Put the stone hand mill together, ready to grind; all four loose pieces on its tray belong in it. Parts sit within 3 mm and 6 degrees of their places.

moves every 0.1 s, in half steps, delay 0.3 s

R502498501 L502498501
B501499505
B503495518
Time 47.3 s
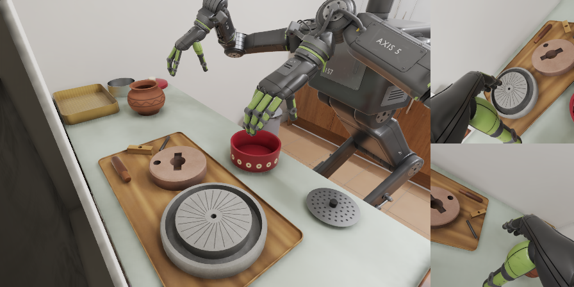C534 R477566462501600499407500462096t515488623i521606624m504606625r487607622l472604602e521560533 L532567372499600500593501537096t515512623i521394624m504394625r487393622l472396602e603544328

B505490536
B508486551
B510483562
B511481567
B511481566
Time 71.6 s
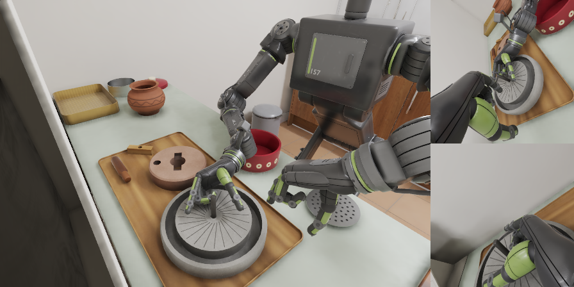C534 R500607346510524404401497489071t515488623i515604624m506544574r490540566l479538562e515600470 L535587326474596489569510428047t515496624i515411626m506456574r490460567l478461560e627560339

hold
Rl500501500
hold
hold
Rl499501499
hold
hold
Rl500500499
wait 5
Rl499499500
hold
hold
hold
R499502504501500501500
R494502506503500503500
R490502507506500506500
R484504510510500507500
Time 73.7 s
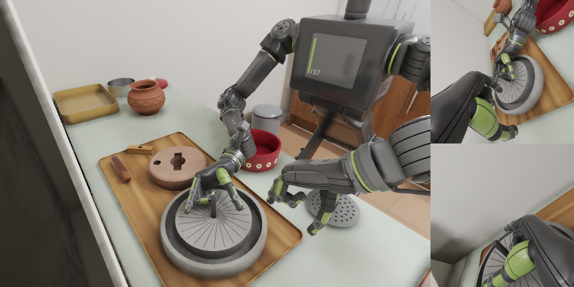C534 R499607346510524403401497489071t515488623i515604624m506544574r490540566l479539559e515600471 L535587326474596489569510428047t515496624i515411626m506456574r490460567l478461560e627560339

R481504513513500510500l499500501e490492504
R481504513514500511500e491492506
R480504514517498514500e487488504
R477502514520496517500e482484507
R474502517524496519500e479482507
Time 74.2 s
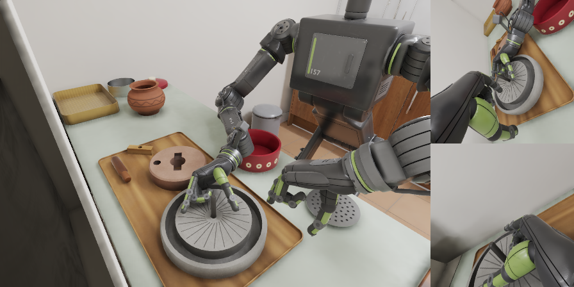C534 R496609347508533406401491488071t515488623i515604624m506544574r490540566l478539560e512598472 L535587326474596489569510428047t515496624i515411626m506456574r490460567l478461560e628560339

R473502521527496519500l501500500e477480508
R471502525528494520500e476478510
R469504528531494523500e476474510
R466508531534492523500t496501500e476472512
R464512535538490524500t492501500e474472514
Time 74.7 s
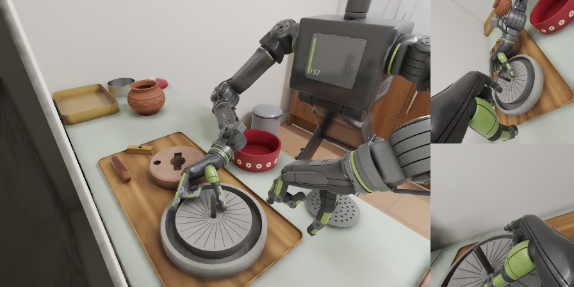C534 R490611352505553416404478481071t517487623i515604624m506544574r490540566l478539560e507593474 L535588326474596489569510428047t515496624i515411626m506456574r490460567l478461560e628560339

R463518539541486524500e476472515
R466524542544484525500t486501500e476472515
R467530546546480525500t474501500e477470517
R467534549548476526500t468500500e480472517
R465538556549472527500t461497500e480472517
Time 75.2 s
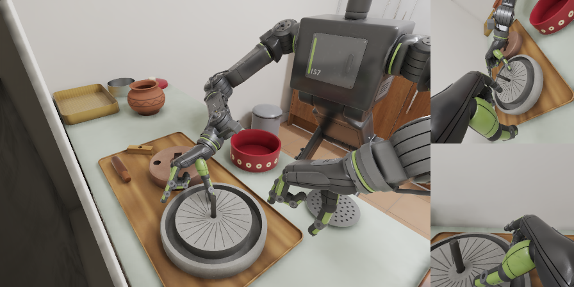C534 R482612359500577436412469463070t536488622i515604624m506544574r490540566l479539560e500585477 L535587326474596489569510429047t515496624i515411626m506456574r490460567l478461560e628560339

R465544562552470527500t456495499e481474521
R464546569552466527500t455492500e481474524
R458542580552462528500t444486500e480472531
R458534589551456526500t430477501e478468535
R504490493483512494500t420473507i500497501e507510493 L498494510 B500500500
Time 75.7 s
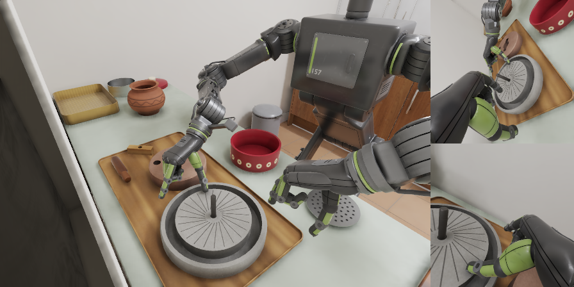C534 R479614368497595468429476434053t560505618i515604624m506544574r490540566l479539560e495576478 L536588325474596489569510429047t515496624i515411626m506456574r490460567l478461560e628560339

Rt415468509
Rt428482500
Rt453488493
R494514506503494506500t484497497
hold
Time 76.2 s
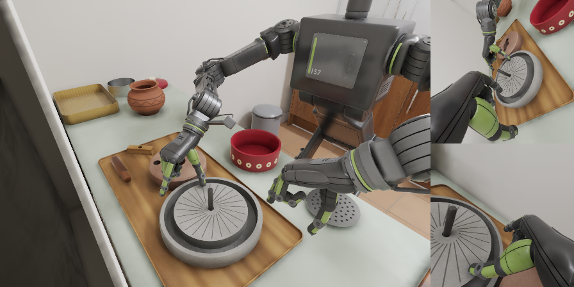C534 R478613370498596472429479433065t519492624i515601625m506544574r490540566l479539560e495576478 L535587327474596489569510428047t515496624i515411626m506456574r490460567l478461560e628560339

R488504517501484510500t499512501i500490500 L487496524497496500500
R484482527501462521500t502514501 L462496559493486501500
R477472536501446530500t499509501i500495500 L446496586490480501500
R473472541502442531500t493511501i500494501m500500499r500500499l500500499 L442496593490480501500
R480480539502440528500t497520499i501480500m500500497r500500497l501500497 L441496591491480503500
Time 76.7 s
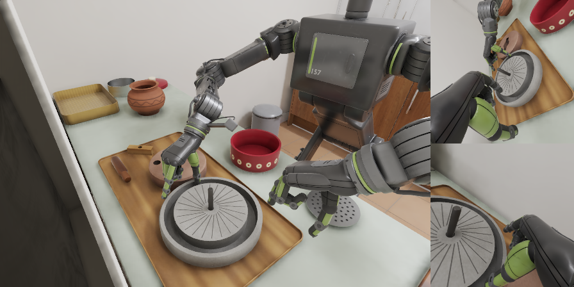C534 R479614369497596473436477427060t519494624i515594626m506544574r490540566l479539560e493574480 L534588328475596487571510430047t515496624i515411626m506456574r490460567l478461560e628560339

R481486538502440528500t501532496i502468496 L444498588491478503500
R481490538501446527500t500499499i500504499m500500501r500500501l500500501e484450535 L448498584491478503500
R481492535501452524500t500483500i499518500m500500503l500500502 L452498577491482503500
R481494535503456523500t499479501 L455498572491484503500
R481498535503454523500 L455498572491482503500e437492522
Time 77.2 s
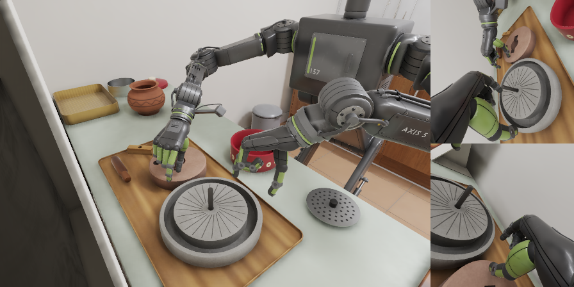C534 R472609380486594470488468406014t516526623i516567624m506544571r490540563l479539557e488562494 L518588351477594474583505445047t515496624i515411626m506456574r490460567l478461560e618560341

R483498537503452523500 L454498576491482503500e432488527
R481496541504448524500 L452500580491480503500
R480496542502444525500 L448502584491480503500
R478500544502442528500 L446514586490478501500
R477498542502444528500 L448528581489476503500
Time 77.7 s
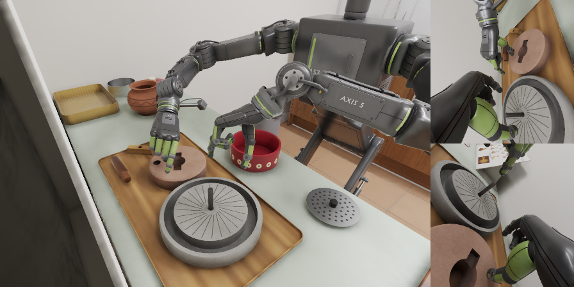C534 R466608389481591464534472410047t515504624i515589626m506544574r490540566l479539560e488563499 L505588371480591464591503459047t515496624i515411626m506456574r490460567l478461560e600558348

R477496542502444528500 L454546573487476504500
R477498542505444528500 L462564562490478504500
R481506538505450526500 L472574549491482503500
R484520529503458520500 L481574535494486503500
R491522520501472513500 L491554520496492504500
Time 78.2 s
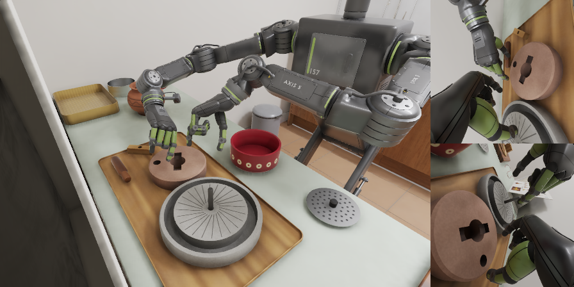C534 R459607400480587454579487440047t515504624i515589626m506544574r490540566l479539560e488565495 L491596391488587452598502479047t515496624i515411626m506456574r490460567l478461560e579562366

L498524507
hold
hold
hold
hold
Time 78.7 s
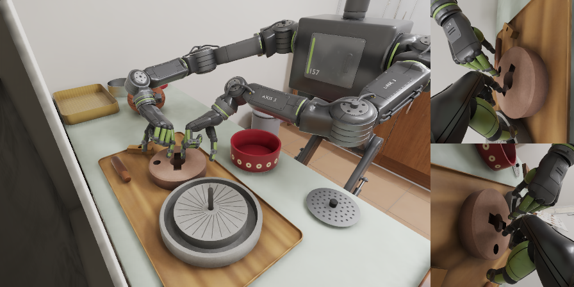C534 R455611405481585450593499463047t515504624i515589626m506544574r490540566l479539560e489565492 L487609397491585448599503488047t515496624i515411626m506456574r490460567l478461560e576568373

hold
R501500499
hold
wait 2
R517504503500504500500 L494510503499500499500
R528514503499506499500 L486524505500502497500
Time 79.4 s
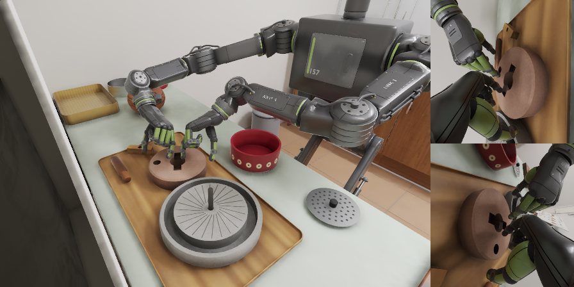C534 R455611405481585450593499463047t515504624i515589626m506544574r490540566l479539560e489565491 L487609397490585448599504487047t515496624i515411626m506456574r490460567l478461560e576568373

R523526503 L489534505e491508517
R511534500499502499500 L497538503
R507536499 L500538500
R506534497 L501534499
R504520499 L503520500i500498499
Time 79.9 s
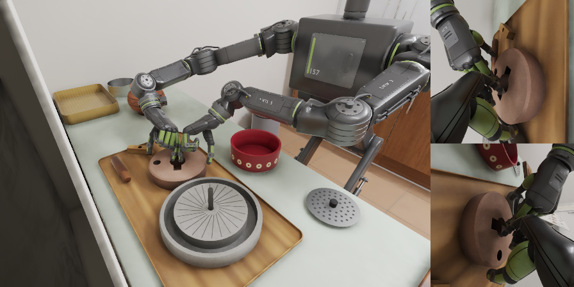C534 R459616406480585451592498460047t515504624i515588626m506544574r490540566l479539560e489569495 L484615398491585448599502487047t515496624i515412626m506456574r490460567l478461560e574570376

Ri500503499
L501498501i500497499
hold
Rt500505500i499496500 Lt500494501i500504500
Ri500495500 Li500505500
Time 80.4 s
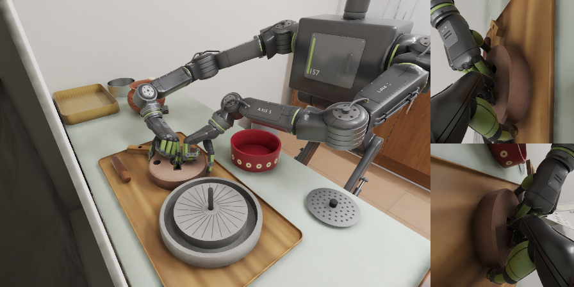C534 R459622406481585450592497460046t515504624i515587626m506544574r490540566l479539560e490571494 L484621398491585448599502487046t515495624i515413625m506456574r490460567l478461560e575573377

Rt500505500i500495500 Lt500495500i500505500
R504496499t500505500i500496500 Lt500495500i500505500r500500499l500500499
Rt501518499i501484498m500500497r500500498l500501498 Lt501482499i502517499m500500498r500500497l501500497
Rt502531496i503472495r500500497l501500497 Lt502470496i503529495m500500497
Rt503535494i503469493m500500497l501500497 Lt502466494i503532493m500500497r500500497l501499497
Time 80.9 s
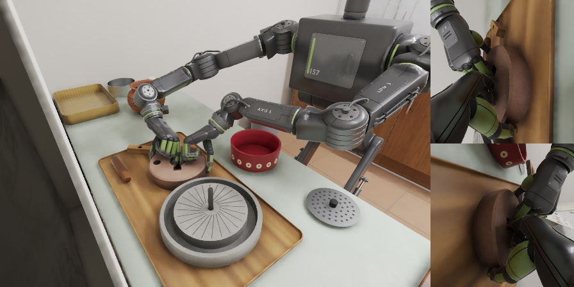C534 R459622406481585450592497460041t515507624i515583626m506544574r490540566l479539560e490571494 L484622398491585448599502486041t515492624i515416625m506456574r490460566l478461560e575573377

Rt503537493i503468493m500500497r500500497l501500497 Lt503464493i503532492m500500497r500500497l501500497
Ri503468492m500500497r500500497 Lm500500497r500500497l500500498
Rm500500497l500500498 Lm500500497r500500497l500500498
Rm500500497r499500497l500500498 Lm500500497r500500497l500500498
R504494499 L501494499
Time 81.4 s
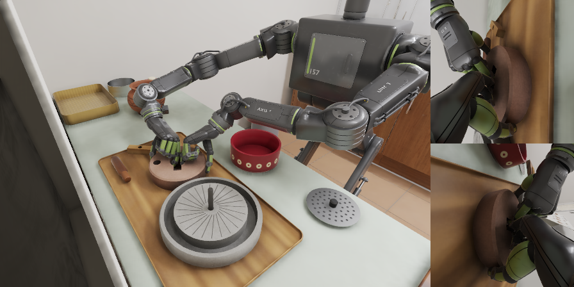C534 R459622406481585450592497460038t515509625i516581625m506544569r491540561l479539555e490571494 L484621398491585448599502486038t515491625i516419626m506456570r490460562l479461555e575573377

R504480499m500500497r500501497l500501498e496486501 L501482499m500500497r500499497l500499498
R504462499 L501462499
R504432499t503536492m500500497 L503434500m500500497
R509406497499504501500m500501498r499501499l500501499 L504408499499502501500t502464492m500499498r499499499l500499499
R518388496499514501500 L510388490499510501500e502440470
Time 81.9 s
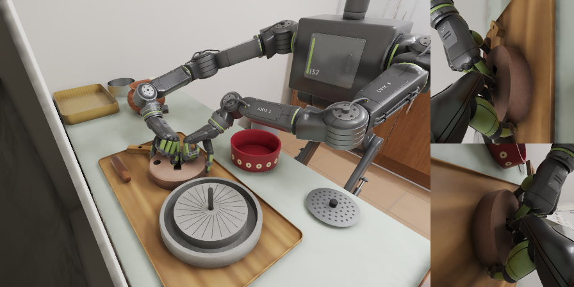C534 R459621406481585451592497460038t516509625i518581625m506544565r490541557l479540552e490569495 L484620398491585448599501486038t516491625i518419626m506456565r491459557l479460552e575572376

R527386488499524501500 L515388472500520503500e518434449
R536400474499532501500i500468492r500502499l500501499 L519400451500528503500t502465492r500499499l500499499e532440438
R544420462499536501500 L522420437500534500500e546456436
R549442455497540500500 L526440427500536500500e556472437
R553460451497542500500t504536492i501469492 L528460425500538500500e562486443
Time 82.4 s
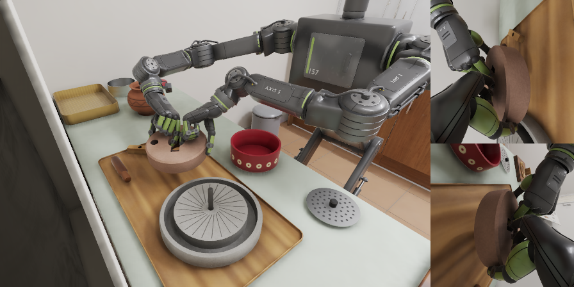C534 R461599404475585453587498450038t516509625i518580626m506545563r490542556l478541551e488562500 L486599394485585449597503475039t517491625i518419626m506455563r490458557l478459551e577561369

R556476448497542500500 L529476424501538499500e563492450
R557480444496540501500 L529482421501538501500e559492457
R557484441496540501500 L529486421501536501500e553494465
R559484440496540501500 L528486423501536501500e541504477
R560484439496542501500 L525486423501536501500e533508485
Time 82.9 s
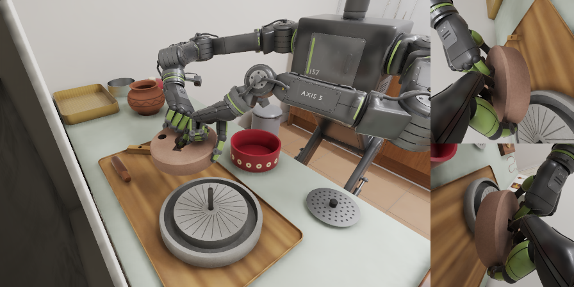C534 R474591391460585467562499422038t516509625i516580625m506545563r490543556l478542551e486555499 L493590372467585459580502440039t516491625i518420626m506455563r490458556l478458551e596555349

R560486439497542503500 L527488424500536500500t504465493r500499500e516510493
R560484436497540503500 L525488425499536501500e504508499
R557486436496540501500 L524490430500536503500e493506504
R553494443496538501500 L522496439501532501500e481504510
R545498454497532503500 L518502452500526500500t505464493e474500514
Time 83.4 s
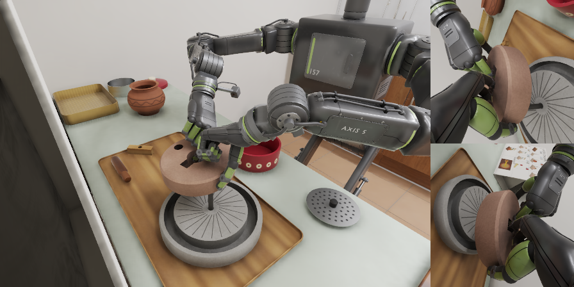C534 R488591376450585483531499405038t516509625i516580625m506545563r490543556l478542551e488553481 L499590351455585473554502416039t516491625i518420626m506455563r490457556l478458551e605557345

R527496474497518503500 L512500478500514500500e479498510
Le490496504
L501488510
R503486503497502500500
R504488501
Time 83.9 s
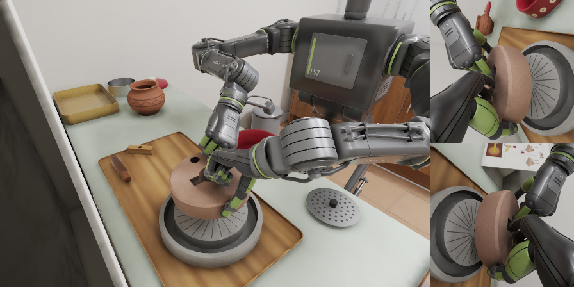C534 R497593366447585493511498401038t516509625i516580625m506545563r490543556l478542551e493554466 L502592339450585483536503407039t517491625i518420626m506455563r490457556l478458551e602558347

R504492501499502501500 L503492509t506464493i500531493
R504502504496502507500 L504502510497498506500
R504514507494500511500 L504514513496496513500
R504526507496500510500 L503526511
R503532503 L503532509
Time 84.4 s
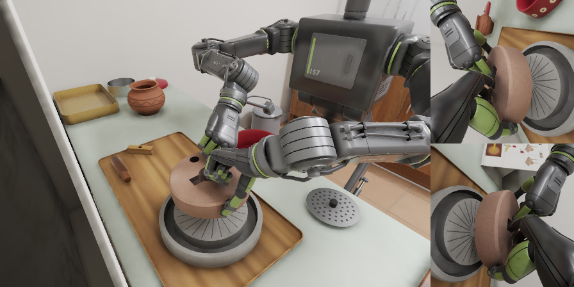C534 R497594367446584492511498401038t515509624i516580625m506545563r490543556l478542551e493555467 L502592340449584482536503407039t517492625i518420626m506455563r490457556l478458551e603559347

R504536501 L501536507
R504536501 L501536507
R504528501 L501528507
R504518501t506536493e504512496 L501518507
Re503504494 L501504507
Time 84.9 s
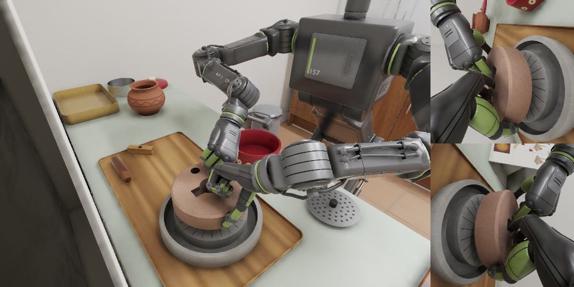C534 R496603367443581490512497401038t515509624i516580625m506545563r490543556l478542551e493560468 L502602341446582481537503407039t518492625i518420626m506455563r490457556l478458551e605565347

R504492501
R504488501
hold
hold
R504490501497504500500 L503492506500498500500
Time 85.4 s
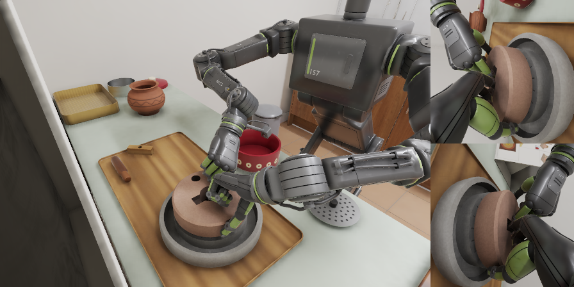C534 R496609367443581490513497401038t516509625i516580625m506545563r490543556l478542551e494563468 L502607341445582481537503407039t518492625i518420626m506455563r490457556l478458551e605568348

R506494500497506500500 L503494506500500500500
R506496500 L501498507
R504498501 L501498507
R503498503 L501500507
R504496501 L501498507
R504494501 Lt506464492i499530492
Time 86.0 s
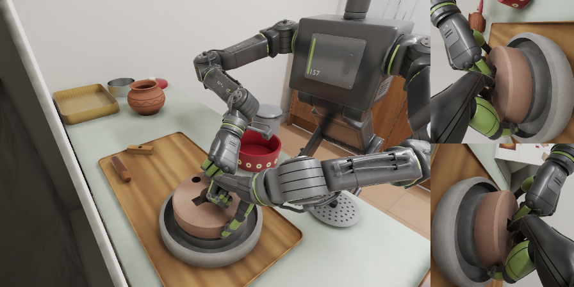C534 R497610367443581491511497401038t516509625i516580625m506545563r490543556l478542551e494564468 L502609340445582482535503407039t518492625i518420626m506455563r490457556l478458551e604569348

R504492501499502501500 L503494506
hold
R504492501
R503498503t505528496i501477496 L499498504t506472496i501523496
Rt502510499i500492499 Lt502490500i500508500
Rt500499500i500501500 L500496506t500501500i500499500
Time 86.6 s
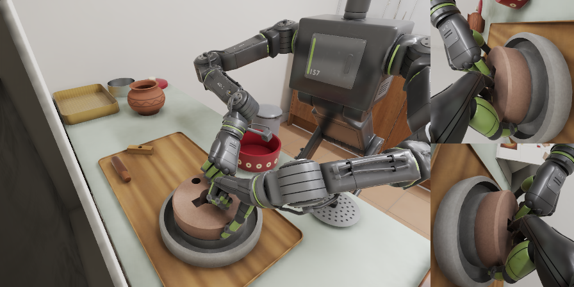C534 R496611367442581491511496401038t515509625i516580625m506545563r490543556l478542551e494565468 L502610341445582482535502406039t516492625i516420626m506455563r490457556l478458551e604569348

Rt500497500i500503500 Lt500503500i500497500
Rt500495500i500505500 Lt500504500i499495500
Rt500495500i499509500m500499505r500498504l500498504 Lt499504500i499491500m500501505r500502504l500502503
R501502501t500498500i499509500m500498507r500499503l500499503 Lt499501500i499491499m500502507r500501504l500501503
Rt500501500i498508499m500498508r500498507l501498506 Lt499498500i499491499m500501507r500502507l501502506
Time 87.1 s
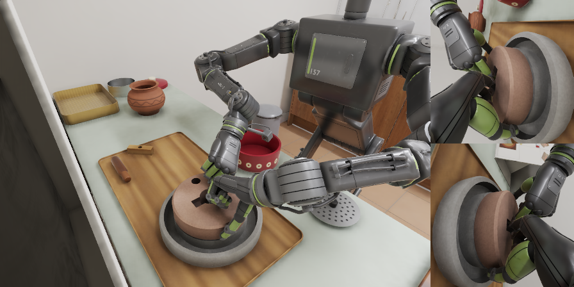C534 R497610367442581490511496401044t515505624i516583626m506545563r490543556l478542551e494565468 L501609341445581481536503407045t517496625i516417626m506455563r490457556l478458551e604569349

Ri499508499m500500506r500499504l501500503 Li499491499m500500506l501501504
Rt500502500i499508499r500500504l500500503 Li499491499r500500503l500500503
R499492501i499509499m500501502r500500502l500500502 L501496507i499491498r500500502l500500502
R500470500r500500502 L501484507m500500501r500500502e497488497
R499446501 L500472508t500499500i499491498m500500501e499480496
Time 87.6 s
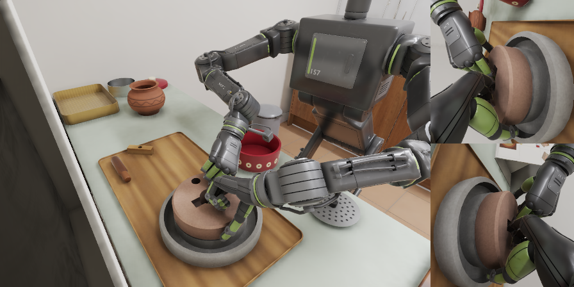C534 R497611367442581490510496401046t515504624i515587626m506543573r490541563l478540557e495565467 L502609340445581481537503407046t515496625i515413626m506457573r490459563l478460557e604569349

R494432508i499509498r500500502l501500501 L500464508r500500501l500500501
R483434520500502497500r500499501 L498462507
R456458543500506494500i499508498r500499501e478470544 L498460507i499491499
R431484567502508493500i500499500l500499501 L498458507i498493499l501501501
R418496579502508490500i500494501 L507456504501496496500
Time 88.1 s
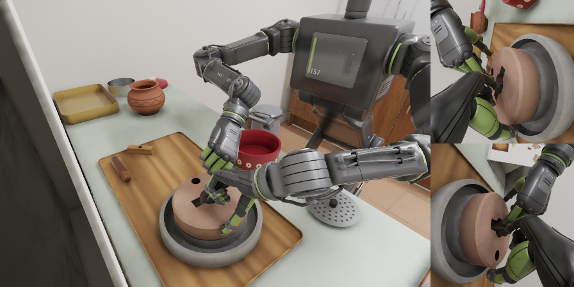C534 R495598369442581491510496401049t515504624i515593625m506544574r490541566l479540559e493559469 L502602340445581481537503407047t515496625i515411625m506457574r490459565l478460559e604565347

R420496581502506490500i500493501 L517452497504492493500i500503500
R423496578502508490500 L528450492509486492500i501506501
R424496577502508490500 L534452489511484489500i501506501
R423496575502508490500e495484569 L543460486512484486500
R421496577502508493500 L548470487513482487500
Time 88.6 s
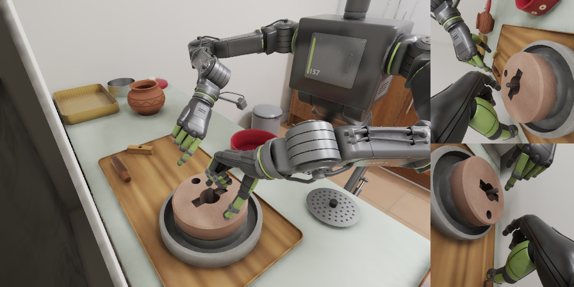C534 R475596388449586495503496400047t515504624i514589625m506544574r490540566l479539560e487556490 L504591340449584481542505409048t515495625i514407625m506457574r490459566l479461560e607560345

R421496577502508493500 L554480484513482487500e541480482
R423498575502508490500 L555486482513482487500e540482484
R423504575502508490500 L557492481510484487500e541492488
R424516574502508490500 L557496484510484487500
R430538568502508490500 L557496484511484489500
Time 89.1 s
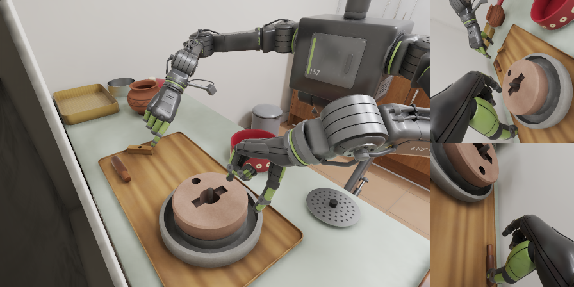C534 R454596408456590500495498400047t515504624i514589625m506544574r490540566l479539560e487552507 L518584336463591484557509418047t515495625i515411625m506457574r490459566l479461560e617554340

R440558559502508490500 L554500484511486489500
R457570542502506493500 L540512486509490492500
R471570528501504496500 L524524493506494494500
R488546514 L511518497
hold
